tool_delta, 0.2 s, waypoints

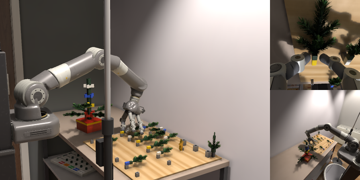R -50 626 1799, -28 92 -28, 57 -8 -82, 19, tips 0 -22 176, 30 124 157, 0 20 178, -30 125 157. Base. Camera 1436, 0 21 98, 100 -1 0

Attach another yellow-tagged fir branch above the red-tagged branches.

R501500505500500500491t500506500i500500501m500495500r500500500 B500500500
